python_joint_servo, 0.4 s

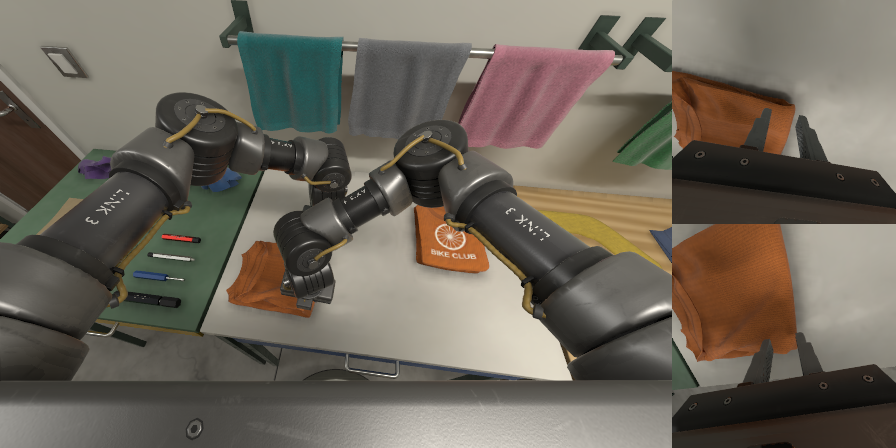R joints 81 -13 -115 103 -67 -25 34, 359 70 920, 16 11 -98, -15 -98 -13, 33. L joints 86 -5 -120 73 -66 5 -20, 518 41 921, -2 10 -99, -16 -98 -9, 35. Torso joints 873. Base. Head 0 54. Camera 123 0 1558, 58 0 -81, 0 -100 0
right.servo_j([1.414, -0.231, -2.015, 1.791, -1.175, -0.428, 0.595])
right.gripper.move(0.033)
left.servo_j([1.505, -0.079, -2.097, 1.277, -1.153, 0.086, -0.343])
left.gripper.move(0.035)
torso.move(0.873)
base.move(0.000, 0.000, 0.000)
head.move(-0.001, 0.950)

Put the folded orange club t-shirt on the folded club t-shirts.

right.servo_j([1.396, -0.228, -2.028, 1.789, -1.145, -0.449, 0.535])
left.servo_j([1.485, -0.104, -2.104, 1.279, -1.185, 0.056, -0.267])
left.gripper.move(0.032)
base.move(0.000, 0.000, -0.001)
